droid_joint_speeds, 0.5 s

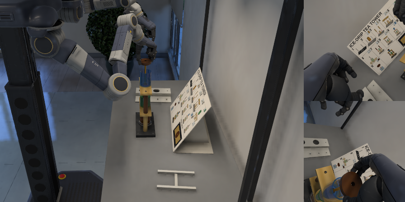R joints 5 56 -54 103 35 -95 27, 447 66 378, 1 -1 -100, 77 63 0, 51, tips 15 14 124, 24 80 125, 6 79 125, -10 43 56, -22 42 51. L joints 79 84 -79 109 82 -65 10, 469 292 393, 0 0 -100, -94 34 0, 17, tips 15 -24 124, 15 -69 125, 6 -44 74, -10 -40 66, -21 -39 60. Torso joints 673. Base. Camera 384 -1288 939, 6 86 -50, 100 -6 2

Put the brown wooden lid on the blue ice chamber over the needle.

[0.03, -0.09, -0.06, 0.01, -0.08, 0.07, -0.02, 0.62, 0.000, 0.000, 0.000, 0.000, 0.000, 0.000, 0.000, 0.000, 0.000, 0.000, 0.000, 0.000, 0.000, 0.000, 0.000, 0.00, 0.00, 0.00, 0.00, 0.00, 0.00, 0.00, 0.82, 0.000, 0.000, 0.000, 0.000, 0.000, 0.000, 0.000, 0.000, 0.000, 0.000, 0.000, 0.000, 0.000, 0.000, 0.000, 0.000, 0.000, 0.000, 0.000]
